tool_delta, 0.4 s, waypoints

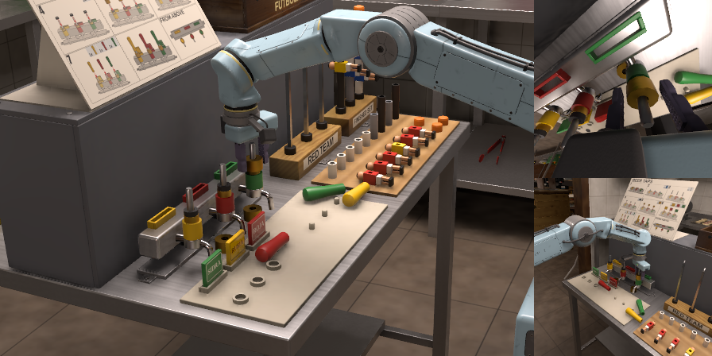R -69 630 1551, 1 100 1, 71 -1 71, 46. Base. Camera 741, -2 39 92, 100 4 0

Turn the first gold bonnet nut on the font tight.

R484509499500500397500 B500500500
